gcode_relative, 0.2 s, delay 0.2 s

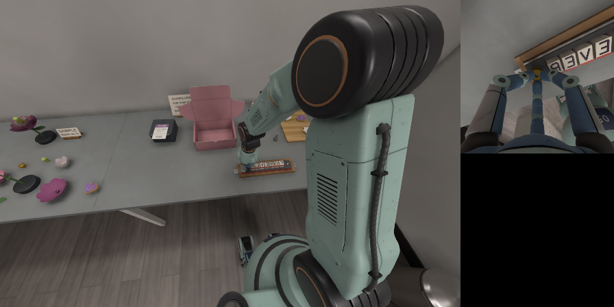R 375 97 56, -1 0 -100, -83 -56 1, 10, tips 0 -14 146, 11 7 147, -10 6 146. Base. Head -6 57. Camera 40 203 700, 54 -5 -84, -10 -100 0

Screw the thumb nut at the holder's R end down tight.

G91 G1 X0.2 Y-0.2 Z1.2 A0.0 B0.3 C20.6 S13.3
M100 (middle) 5.5 0.8 -1.8
